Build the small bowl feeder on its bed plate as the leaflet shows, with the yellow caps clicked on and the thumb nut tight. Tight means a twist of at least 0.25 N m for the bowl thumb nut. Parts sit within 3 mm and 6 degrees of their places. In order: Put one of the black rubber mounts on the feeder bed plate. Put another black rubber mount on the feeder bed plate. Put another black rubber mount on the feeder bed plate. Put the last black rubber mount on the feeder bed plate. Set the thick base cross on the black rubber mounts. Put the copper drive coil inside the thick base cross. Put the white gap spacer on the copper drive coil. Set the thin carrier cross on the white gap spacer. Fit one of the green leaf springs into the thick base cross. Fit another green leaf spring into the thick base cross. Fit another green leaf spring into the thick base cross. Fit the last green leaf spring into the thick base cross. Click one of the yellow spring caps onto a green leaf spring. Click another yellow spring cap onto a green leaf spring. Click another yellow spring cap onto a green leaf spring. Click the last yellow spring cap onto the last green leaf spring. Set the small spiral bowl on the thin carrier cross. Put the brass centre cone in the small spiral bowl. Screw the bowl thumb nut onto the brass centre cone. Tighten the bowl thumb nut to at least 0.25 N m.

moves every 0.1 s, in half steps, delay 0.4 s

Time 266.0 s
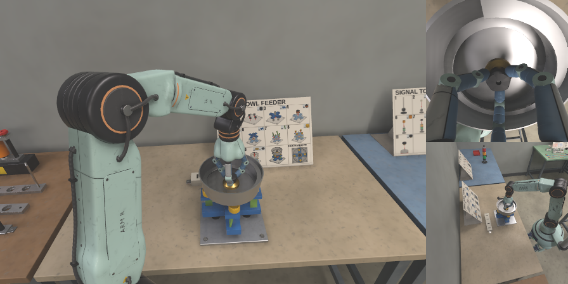C533 R506632402501600500576499435031t500478645i524509646m482516645e456538338

R502498500500484498500t501525487i461492477m523470478
R500498500500450498500t501520491i466496483m517472484
R500498500500446500500t501517493i470498486m515474487
R500498498500472500500t501515494i476496489m516480489
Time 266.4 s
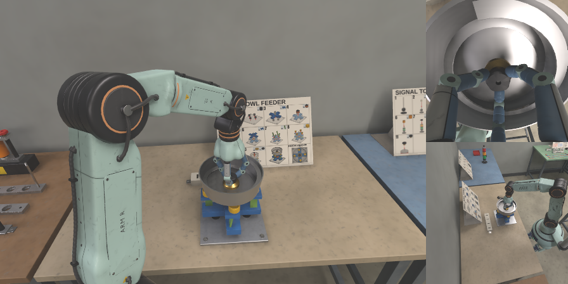C533 R506632402500600500573499432031t500478645i524510646m482515645e456538338

Rt501514495i484493492m518487491
Rt501513495i488492494m518491492
Rt501512495i489492494m518492492
R498500498500492500500t501511496i490493495m516493493
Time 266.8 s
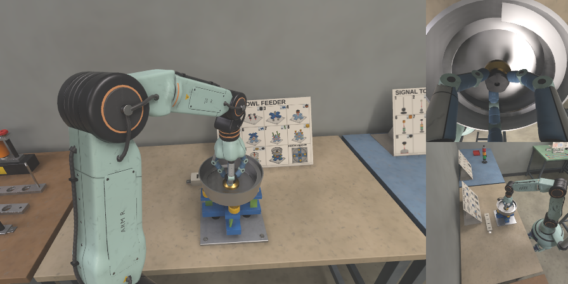C533 R506632403501600500590499457033t500477646i516517645m474507646e456538338

R498500498500474500500i490492495
R499500496500472500500i491491495m516494494
Rt500510496i493490496m517496494
hold
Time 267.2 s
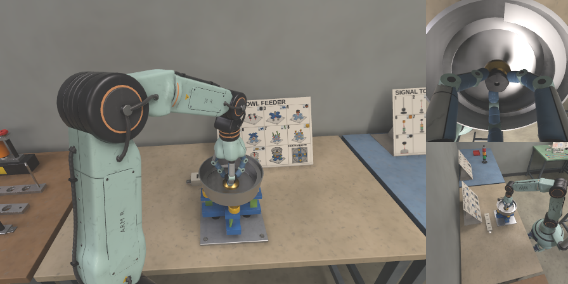C533 R506632403501600501591499458033t500477646i517517645m474508646e456538338

Ri494488496m518498494
hold
R498500498500510500500i494487496m519498494
R498500498500534500500i494487495m519498493
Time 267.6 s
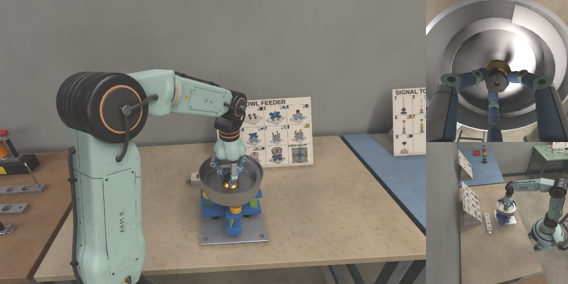C533 R506632403501600501596500471033t500477646i517517645m473507646e456538337

R500500498498538500500i494487495m518498494
R500500500498520500500
R500500500500506500500i489490494
hold
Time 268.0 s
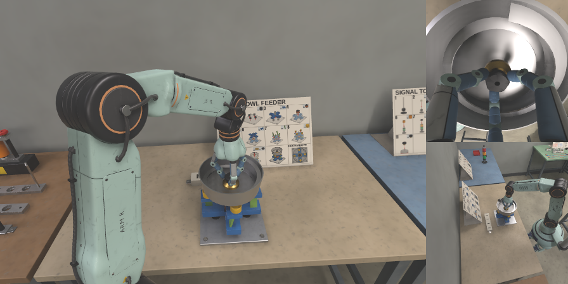C533 R506632403501600501593500464033t500477646i519516646m475509646e456538337

hold
R500500502500508500500
R500500502500518500500
hold
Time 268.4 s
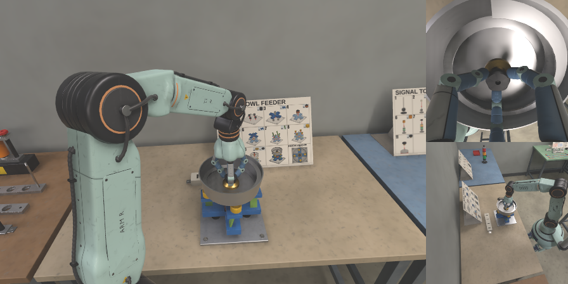C533 R506632402501600500587499451033t500477646i522513646m478512646e456538337

R500500500500504500500
hold
hold
R502500502500504500500t500506498i490495497m508495497
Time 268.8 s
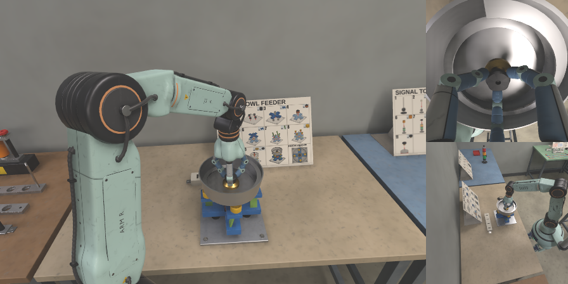C533 R506632402501600500583499444033t500477646i523512646m479513646e456538337

R502500502500508500500
Rt500507498i489495496m509494496
Rt500508497i488494495m510493495
Rt500509496i486493494m512492494
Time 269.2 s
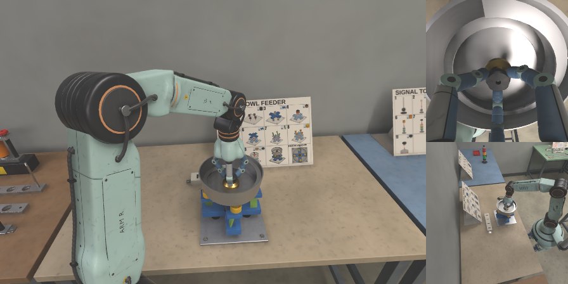C533 R506632402501600500582499443033t500477646i523512646m479513646e456538337

Rt500510496
Rt500507497i489495496m509494496
Rt500502499i496498499m503498499
Rt500499500i501501500m499501500
Rt500497500i503502500m497502500
Rt500495500i505503500m496502500
Rt500493500i505503500m495502500
Rt500495500i501502500m497501500
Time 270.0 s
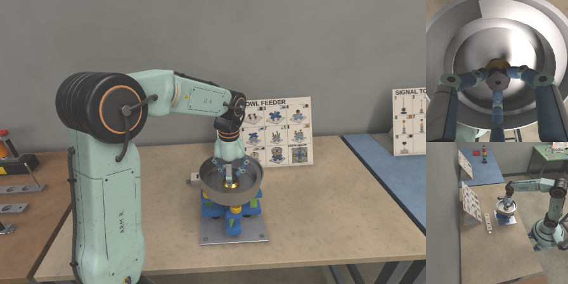C533 R506632402501600500581499441035t500476646i524512646m478514646e456538337

hold
hold
hold
R500482500t500494500i505503500m494503500
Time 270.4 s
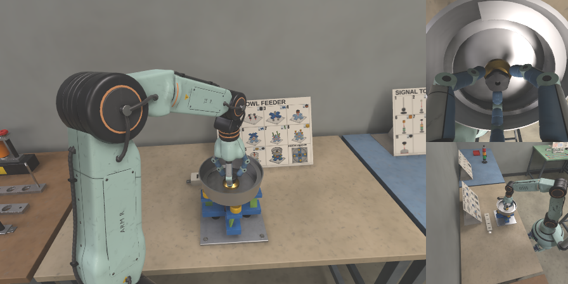C533 R506632402501600500581499441046t500470647i528515646m473516646e456538337

R500460500
R498436498
R498420498i502501500
R500412500
R500408500
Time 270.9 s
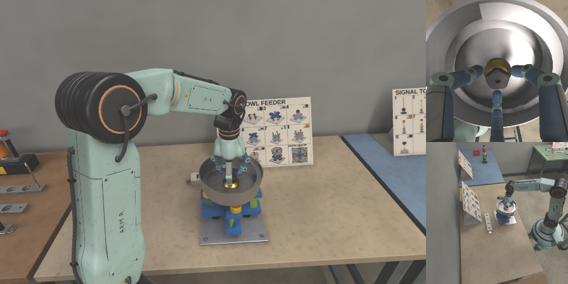C533 R506629403501600500581499441053t500465647i529517646m470518646e456538337

R500412500
R500420500
R500440500
R500458500
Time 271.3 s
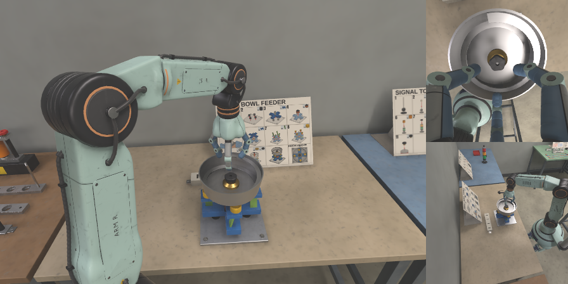C533 R506612402501600501581499441059t500462647i532519646m467519646e453537333

R500480500
hold
R500500500
hold
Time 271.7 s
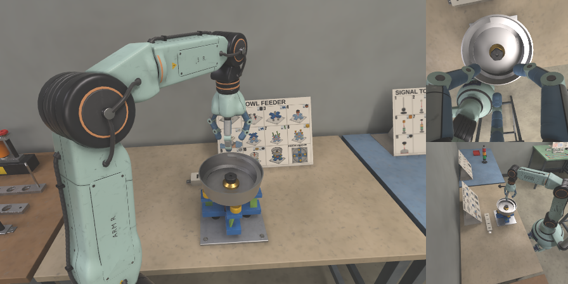C533 R506596402501600501581499441059t500462647i532519646m467519646e452537332

R500504500t500505500i496498500m504498500
R500524500
R500548500t500505500i496498500m504498500
R500578500t500501500i500499500m501499500
R500598502t500506498i493496498m507496498
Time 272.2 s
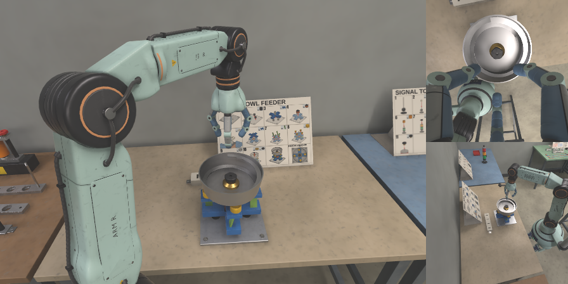C533 R506595402501600500581499441059t500463647i532519646m467519646e453537333

R500602502t500501500i499499500m502499500
R502598500t500505499i493496499m506496499
R500578500t500498501i502501501m499501501
R500556500m498501501
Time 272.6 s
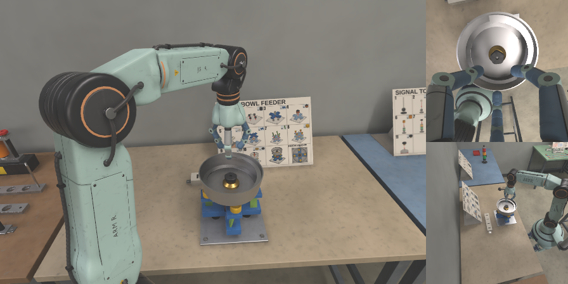C533 R506608402501600500581499441049t500468646i529516646m471517646e453537333

R500540500
R500532500
R500518500
R500506500
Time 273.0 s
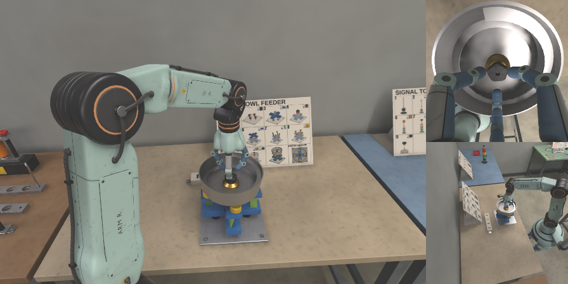C533 R506626402501600500581499441042t500471646i525514646m475515646e455538336

hold
hold
Rt500505500i496498500m504498500
hold
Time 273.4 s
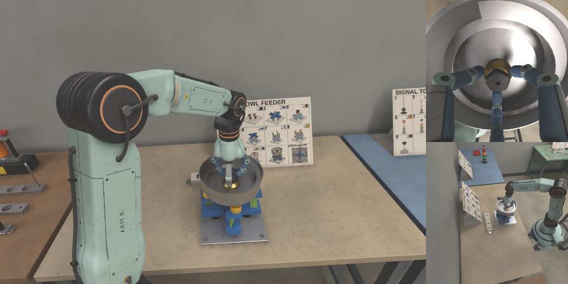C533 R506632402501600500581499441046t500469646i527516646m473516646e456538337

Rt500505500i496498500m504497500
Rt500505500i496498500m504497500
Rt500505500i496498500m504497500
Rt500501500i499500500m501500500
Rt500504498i494497497m506497497
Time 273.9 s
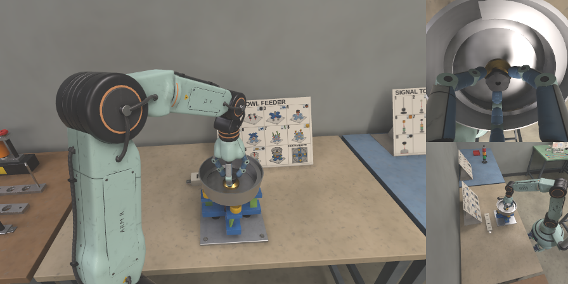C533 R506632402501600500581499441039t500473646i524514646m476514646e456538337

Rt500508496i489493495m511493495
R500500500500504500500t500511495i486491493m515491493
R500500500500518500500t500510496i486492494m514492494
R500500500500532500500
R500498500500524500500i485494494m512491494
Ri484496494m511489494
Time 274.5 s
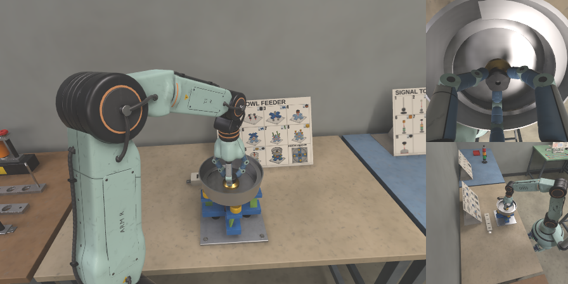C533 R506632402501600500581499441034t500476646i523513646m478513646e456538337

R502500500500502500500
hold
hold
hold
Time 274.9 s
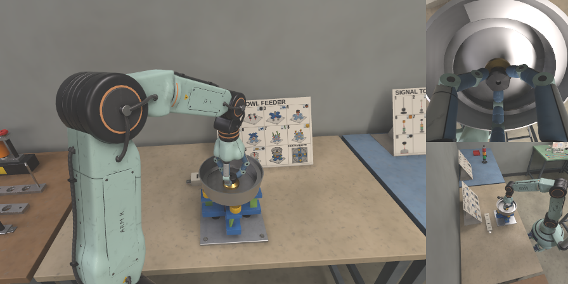C533 R506632402501600500570499429033t500477646i524511646m480515646e456538337

R500498500500482500500i483497494m510488494
R500498500500466500500
R500500500500474500500
Ri486494494m513491494
hold
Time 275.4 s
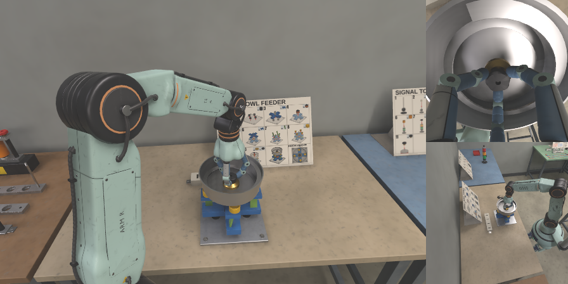C533 R506632402501600500571499430033t500477646i523511646m479514646e456538338

Ri488492494m514493494
R500498500500500500500
R500498500500496500500
R498500500500492500500
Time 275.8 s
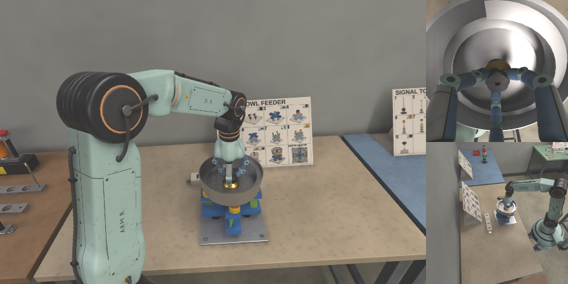C533 R506632402501600500581499442033t500477646i521514646m477511646e456538337

hold
R500498500500498500500m515494494
hold
Ri489491495m515495494
hold
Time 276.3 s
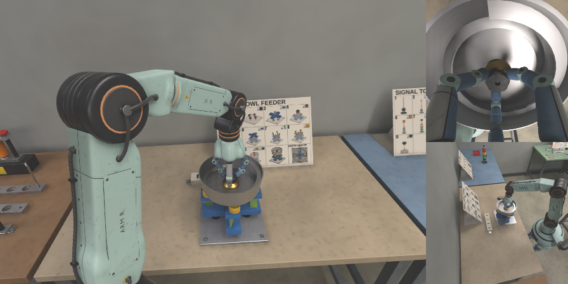C533 R506632402501600500583499445033t500477646i521514646m477511646e456538338

hold
hold
R498498500
Ri489490494m516495494
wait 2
R500498498500494500500
R500498498500490500500
R500498500500492500500i489489494m516496494
hold
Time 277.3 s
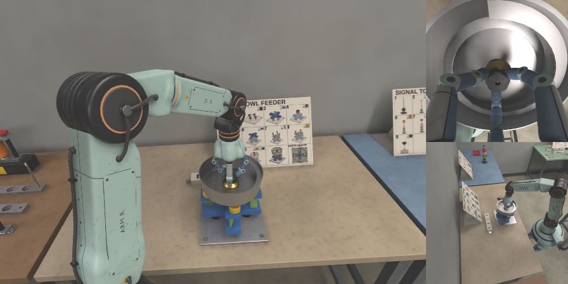C533 R506632402501600500583499445033t500477646i521514646m477512646e456538337

hold
R500498500500522500500
R500498500500542500500
R500498500500532500500
